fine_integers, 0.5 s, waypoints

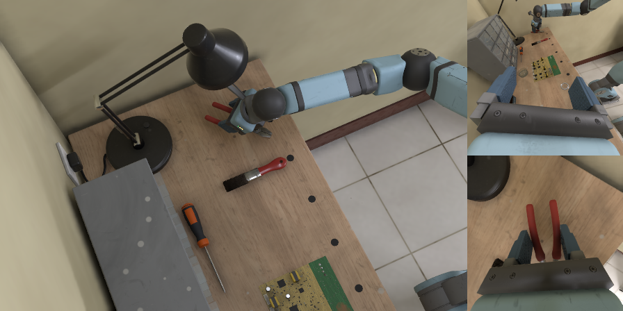R 594 -745 72, 36 -42 -83, -76 -65 0, 51. L 606 79 273, -14 -97 -22, -88 22 -42, 94. Camera 833 -89 1489, -13 -36 -92, -91 41 -3
59384,-74533,7161,25353,-11707,7742,5068,60611,7943,27290,9412,-17660,12959,9400

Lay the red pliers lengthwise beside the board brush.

60964,-59840,7673,28914,-4507,8808,4073,60608,7934,27285,9413,-17662,12957,9400
